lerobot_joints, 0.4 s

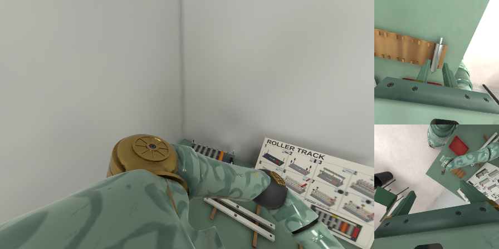R joints 144 34 -99 94 -97 133 -167, 379 -162 1355, 0 0 -100, 0 100 0, 110. L joints 70 -2 -98 81 -142 96 8, 373 -77 861, -1 0 -100, -76 -64 1, 31. Torso joints 384. Base. Head 72 32. Camera 79 84 1443, 27 81 -52, 95 -31 0
{"right_j1.pos": 144.1, "right_j2.pos": 34.1, "right_j3.pos": -99.3, "right_j4.pos": 94.3, "right_j5.pos": -97.1, "right_j6.pos": 133.4, "right_j7.pos": -166.6, "right_grip.pos": 100, "left_j1.pos": 70.2, "left_j2.pos": -1.8, "left_j3.pos": -97.8, "left_j4.pos": 81.1, "left_j5.pos": -142.2, "left_j6.pos": 96.0, "left_j7.pos": 7.6, "left_grip.pos": 28, "t1.pos": 384.0, "forward.pos": 0.0, "left.pos": 0.0, "turn_left.pos": 0.0, "pan.pos": 71.7, "tilt.pos": 31.7}

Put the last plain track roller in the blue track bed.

{"right_j1.pos": 144.1, "right_j2.pos": 34.1, "right_j3.pos": -99.3, "right_j4.pos": 94.2, "right_j5.pos": -97.1, "right_j6.pos": 133.4, "right_j7.pos": -166.6, "right_grip.pos": 100, "left_j1.pos": 69.3, "left_j2.pos": -1.9, "left_j3.pos": -98.3, "left_j4.pos": 80.2, "left_j5.pos": -143.0, "left_j6.pos": 94.7, "left_j7.pos": 7.9, "left_grip.pos": 28, "t1.pos": 384.0, "forward.pos": -0.1, "left.pos": 0.0, "turn_left.pos": 0.0, "pan.pos": 71.7, "tilt.pos": 31.7}
